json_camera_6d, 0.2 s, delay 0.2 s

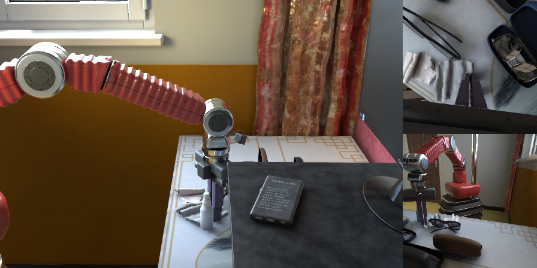R 36 211 1238, 0 92 39, 52 34 -78, 4. Camera 1441, -1 -92 -39
{"arm": {"position": [0.036, 0.211, 1.238], "rotation": [0.852, -0.207, 0.480, 0.523, 0.335, -0.784], "gripper": 0.004}}

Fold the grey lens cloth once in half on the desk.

{"arm": {"position": [0.036, 0.210, 1.237], "rotation": [0.852, -0.205, 0.481, 0.523, 0.331, -0.785], "gripper": 0.000}}
